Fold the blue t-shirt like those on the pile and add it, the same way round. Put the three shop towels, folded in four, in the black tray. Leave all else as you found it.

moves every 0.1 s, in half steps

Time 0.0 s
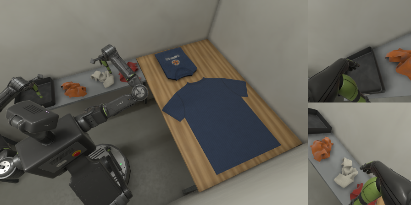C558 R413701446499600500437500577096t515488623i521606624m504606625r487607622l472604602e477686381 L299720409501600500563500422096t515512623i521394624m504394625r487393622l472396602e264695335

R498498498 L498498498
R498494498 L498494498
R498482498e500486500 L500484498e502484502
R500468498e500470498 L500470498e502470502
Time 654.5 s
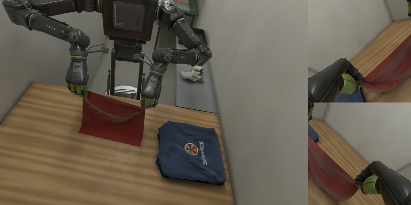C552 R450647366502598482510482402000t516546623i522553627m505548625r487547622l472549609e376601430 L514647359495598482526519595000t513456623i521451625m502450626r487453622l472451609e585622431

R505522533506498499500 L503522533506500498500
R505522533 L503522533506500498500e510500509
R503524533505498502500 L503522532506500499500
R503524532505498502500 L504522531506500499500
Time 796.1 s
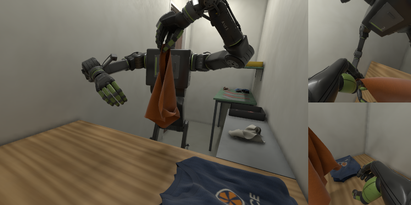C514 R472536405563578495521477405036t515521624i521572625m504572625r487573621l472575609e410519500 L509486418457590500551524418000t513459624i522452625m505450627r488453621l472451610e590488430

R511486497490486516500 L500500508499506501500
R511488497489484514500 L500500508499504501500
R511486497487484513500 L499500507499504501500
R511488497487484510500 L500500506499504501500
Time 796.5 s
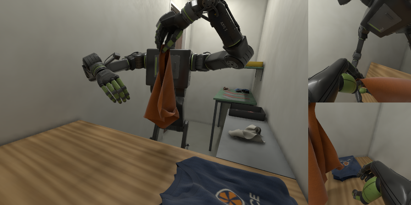C514 R473534404555583495533473410036t515521624i521572625m504572625r487573621l472575609e412518496 L508487419456590500548524416000t513459624i522452625m505450627r488453621l472451610e590489430

R511490497487482507500 L500498506499504501500
R513490498486482506500 L499498507499504501500
R511490497486482506500 L499500507499504501500
R511490497487480504500 L499500507497504500500
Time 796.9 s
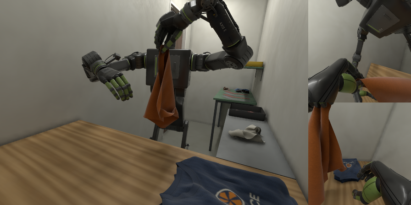C514 R475532402551586494548466419036t515521624i521572625m504572625r487573621l472575609e414518493 L508487420455589501545524414000t513459624i522452625m505450627r488453621l472451610e589489430

R514490497486480503500 L499500507497504500500
R514490497484482504500 L500498506499504501500
R513492498486482506500 L500498506
R514490500487482504500e514492480 L499498507499504501500
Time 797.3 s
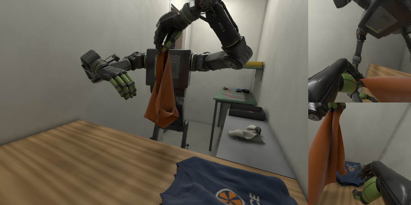C514 R478531401549587492560460431036t515521624i521572625m504572625r487573621l472575609e418519490 L507487421455589501543523413000t513459624i522452625m505450627r488453621l472451610e589489430

R516490498487482504500 L499500507499504501500
R513490498486480506500 L499500507499504501500
R516492498486480506500 L500500506499504501500
R516492498486482506500 L500498506499504501500
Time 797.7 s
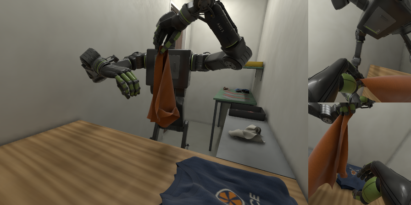C514 R481529400547588490571456445036t515521624i521572625m504572625r487573621l472575609e421518486 L507487422454589502540522411000t513459624i522452625m505450627r488453621l472451610e588490430

R516492498486482506500 L499498507499504501500
R514494500487482504500 L499500507499504501500
R517494500487482504500 L499500507
R516494501487482504500 L500498506499504501500
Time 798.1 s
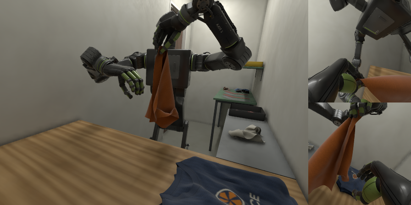C514 R484529399545588487579454459036t515521624i521572625m504572625r487573621l472575609e425517483 L507488423453588502538522410000t513459624i522452625m505450627r488453621l472451610e588490430

R516494501487484504500 L500498506
R510494501490488504500
R509496503493490501500 L499500504500502500500
hold
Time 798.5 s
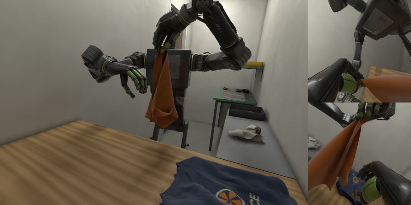C514 R486528399544589485583453470036t515521624i521572625m504572625r487573621l472575609e427517480 L506488423453588502536522409000t513459624i522452625m505450627r488453621l472451610e587490429

hold
hold
hold
hold
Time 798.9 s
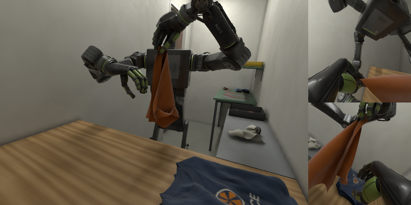C514 R487528399545588485584453472036t515521624i521572625m504572625r487573621l472575609e428517480 L506488423453588503536522409000t513459624i522452625m505450627r488453621l472451610e587490429

hold
hold
hold
hold
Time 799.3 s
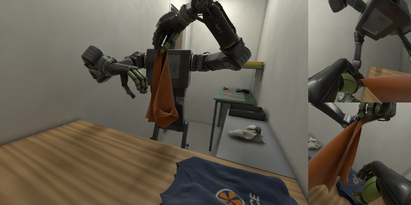C514 R487528399545588485584453472036t515521624i521572625m504572625r487573621l472575609e427517480 L506488423453588503536522409000t513459624i522452625m505450627r488453621l472451610e587490429

hold
hold
hold
hold
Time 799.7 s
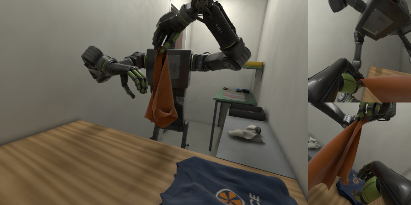C514 R487528399545588485584453471036t515521624i521572625m504572625r487573621l472575609e427517480 L506488423453588503536522409000t513459624i522452625m505450627r488453621l472451610e587490429

hold
hold
hold
hold
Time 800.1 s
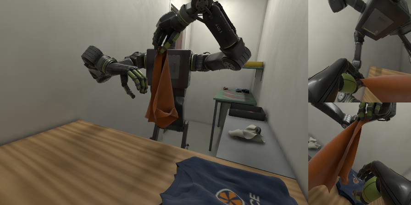C514 R487528399545588485584453471036t515521624i521572625m504572625r487573621l472575609e427517480 L506488423453588503536522409000t513459624i522452625m505450627r488453621l472451610e587490429

hold
hold
R500498503
hold
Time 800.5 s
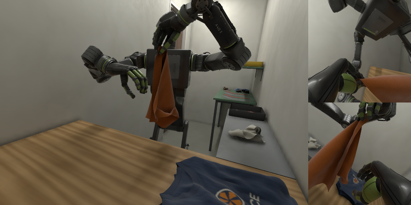C514 R487528399545588485584453472036t515521624i521572625m504572625r487573621l472575609e427517480 L506488423453588503536522409000t513459624i522452625m505450627r488453621l472451610e587490429

hold
hold
hold
hold
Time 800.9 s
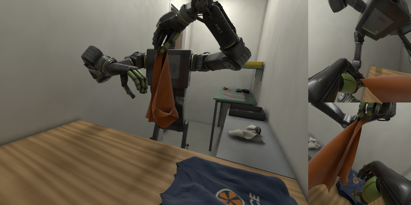C514 R487528399545588485584453471036t515521624i521572625m504572625r487573621l472575609e427517480 L506488423453588503536522409000t513459624i522452625m505450627r488453621l472451610e587490429

hold
R506500500500500503500
R513502498501502504500
R517504497501502507500
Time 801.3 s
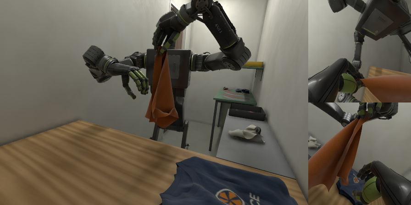C514 R488529399543589486584455470036t515521624i521572625m504572625r487573621l472575609e428517480 L506488423453588503536522409000t513459624i522452625m505450627r488453621l472451610e587490429

R521506496501504507500
R524506496503504508500
R525510494503504508500
R524510496503504508500
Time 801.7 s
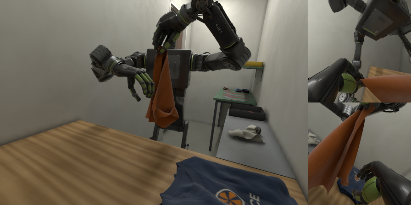C514 R493531397537592487586461467036t515521624i521572625m504572625r487573621l472575609e431515478 L506488423453588503536522409000t513459624i522452625m505450627r488453621l472451610e587490429

R523514497501504510500
R520514497501504510500
R518514498503504508500
R517514503503504508500
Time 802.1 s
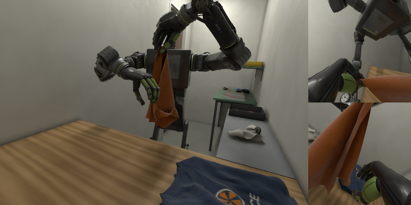C514 R497535396530595488588468464036t515521624i521572625m504572625r487573621l472575609e433515476 L506488423453588503536522409000t513459624i522452625m505450627r488453621l472451610e587490429

R516516504
R513518504
R511520506500500500500e504506499
R511522506
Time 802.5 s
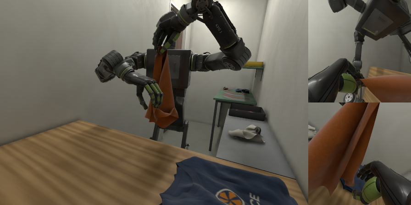C514 R500539396528595488588469463036t515521624i521572625m504572625r487573621l472575609e434516476 L506488423453588503536522409000t513459624i522452625m505450627r488453621l472451610e587490429

R509522506
R509522508
R507518507
R504516507
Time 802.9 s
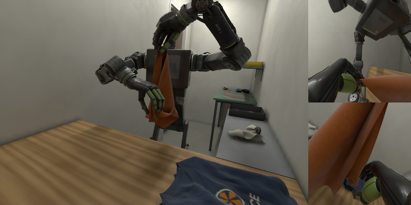C514 R502544397528595488588469463036t515521624i521572625m504572625r487573621l472575609e434518476 L506488423453588503536522409000t513459624i522452625m505450627r488453621l472451610e587490429

R504512507
hold
R500500503
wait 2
Rt500505500i500495500m500495500r500495500l500495500
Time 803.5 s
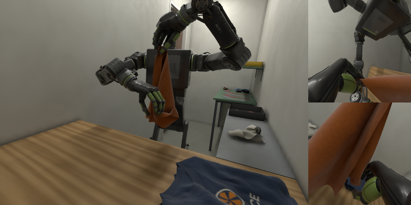C514 R502546398528595488588469463036t515521624i521572625m504572625r487573621l472575609e434520477 L506488423453588503536522409000t513459624i522452625m505450627r488453621l472451610e587490429

hold
Rt500505500i500495500m500495500r500495500l500495500
Rt500504500i500495500m500495500r500495500l500495500
Rt500503500i500495500m500495500r500495500l500495500
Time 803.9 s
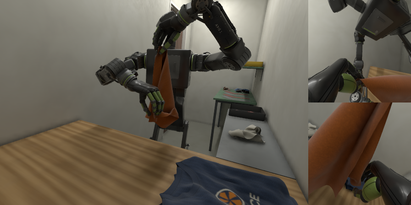C514 R502546398528595488588469463024t515527624i521566625m504566625r487566622l472568609e434520477 L506488423453588503536522409000t513459624i522452625m505450627r488453621l472451610e587490429

Rt500503500i500495500m500495500r500495500l500495500
Rt500504500i500495500m500495500r500495500l500495500
Rt500504500i500495500m500495500r500495500l500495500
Rt500504500i500495500m500495500r500495500l500495500
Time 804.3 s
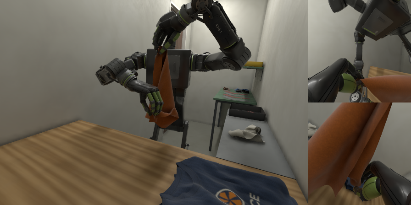C514 R502546398528595488588469463013t515532624i521559625m504559625r487560622l472561609e434520477 L506488423453588503536522409000t513459624i522452625m505450627r488453621l472451610e587490429

Rt500504500i500495500m500495500r500495500l500495500
Rt500504500i500495500m500495500r500495500l500495500
Rt500504500i500494500m500495500r500495500l501494500
Rt500504500i500494500m500495500r500495500l501494500
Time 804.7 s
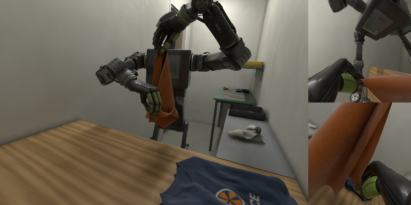C514 R502546398528595488588469463002t515536624i521553626m504553626r487553622l472555609e434520477 L506488423453588503536522409000t513459624i522452625m505450627r488453621l472451610e587490429

Rt500504500i500494499m500495500r500495500l500494500
Rt500505500m500495500r500495500
Rt500507499
Rt501510497i499493498m500497498
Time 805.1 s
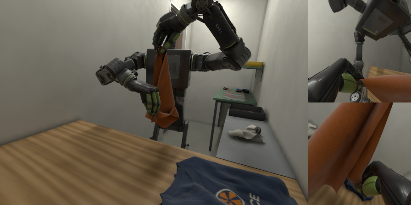C514 R502546398528595488588469463000t515537625i521551626m504549627r487548622l472549609e434520477 L506488423453588503536522409000t513459624i522452625m505450627r488453621l472451610e587490429

Rt502524491i498485494m501493496
Rt504535483i497478490m501489494
Rt505538480i498478489m501488493
hold
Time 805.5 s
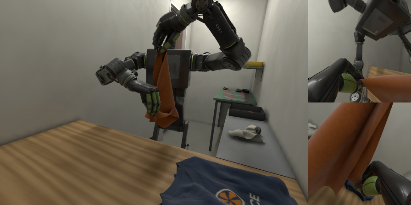C514 R502546398528595488588469463000t515539625i522550625m504549626r487547622l472549609e434520477 L506488423453588503536522409000t513459624i522452625m505450627r488453621l472451610e587490429

hold
hold
hold
hold
hold
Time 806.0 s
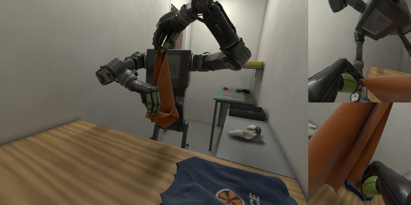C514 R502546398528595488588469463000t515539625i522550626m503549626r487547622l472549609e434520477 L506488423453588503536522409000t513459624i522452625m505450627r488453621l472451610e587490429

hold
hold
hold
hold
hold
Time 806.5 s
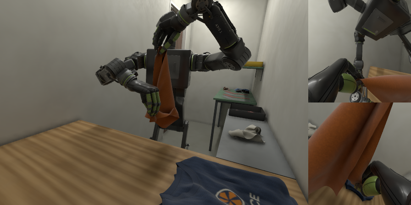C514 R502546398528595488588469463000t515539625i522550626m503549626r487547622l472549609e434520477 L506488423453588503536522409000t513459624i522452625m505450627r488453621l472451610e587490429

hold
hold
hold
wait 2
R493496501500504500500 L501498501500496500500
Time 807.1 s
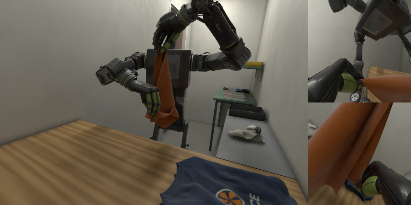C514 R502546398528595488588469463000t515539625i522550626m503549626r487547622l472549609e434520477 L506488423453588503536522409000t513459624i522452625m505450627r488453621l472451610e587490429

R483494500500508500500 L501500499501490499500
R475494497501512499500 L501502496503486497500
R470494496501516499500 L501504493503482497500
R466492497503518500500 L501504490503480497500
